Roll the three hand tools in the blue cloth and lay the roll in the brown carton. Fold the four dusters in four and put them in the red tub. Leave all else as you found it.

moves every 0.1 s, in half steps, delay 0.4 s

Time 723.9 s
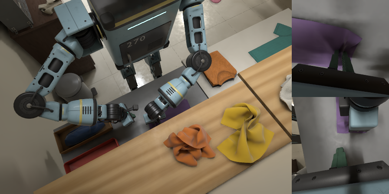C568 R469741319533593517548499412000e384651309 L497759315501600500404501471013e550683367

L496502499
L494502498
L491502498
L491502498
hold
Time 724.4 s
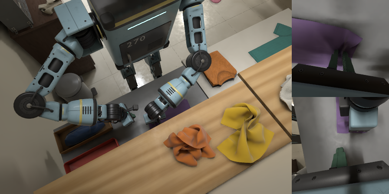C568 R469741319533593517548499412000e384651309 L497759315501600500404501471023e550683367

hold
L500500500
hold
L500500500500500500514
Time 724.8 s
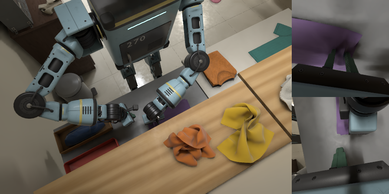C568 R469741319533593517548499412000e384651309 L495759315501600500404501471029e548683367

L497500497
L494500498
L491500498
L493500499
L496500499
hold
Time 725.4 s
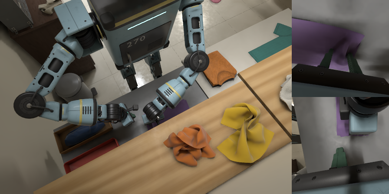C568 R469741320533593517548499412000e384651309 L495759315500600500404501471043e548683366

hold
L502482501
L502464504
L502456504
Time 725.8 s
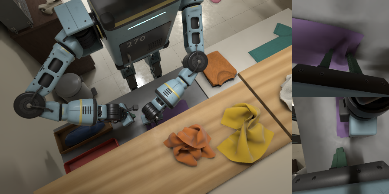C568 R469741319533593517548499412000e384651309 L494759314501600500404501471043e546683366

L502456504
L502456504499500502500
L502460504
L503476503
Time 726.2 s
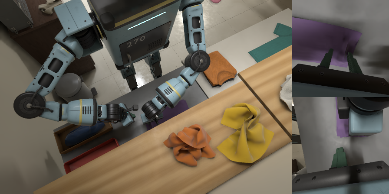C568 R469741319533593517548499412000e384651309 L494754315500600500404501471043e548682366

L500492500
hold
hold
hold
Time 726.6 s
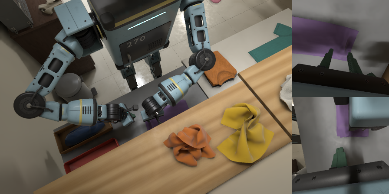C568 R469741319533593517548499412000e384651309 L494745316500600499404500471043e553678365

Re495512506
Re487526513
Re486530514
Re487530515
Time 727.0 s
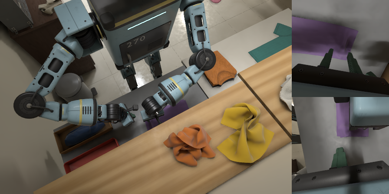C568 R469741319533593517548499412000e384651309 L494745316500600500404500471043e553678365

R500500500500500500500e487528515
R500500500e489528517
Re490530515
Re491528516
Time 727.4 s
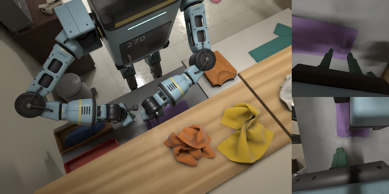C568 R469741320533593517548499412000e381655311 L494745316500600500404500471043e553678365

Re491528516
Re491526516
R500502500e494528516
Re494528516
